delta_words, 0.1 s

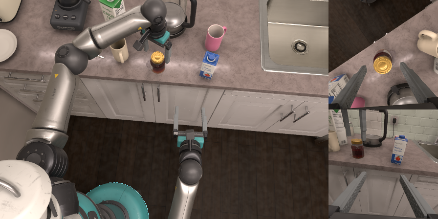R 88 876 307, 6 33 94, 100 -1 -6, 80. L -28 835 508, 0 100 1, -84 0 54, 80. Camera 936, 0 94 34, 100 0 0

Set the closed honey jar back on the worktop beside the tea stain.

R right 0 L left 2 up 25 near 4
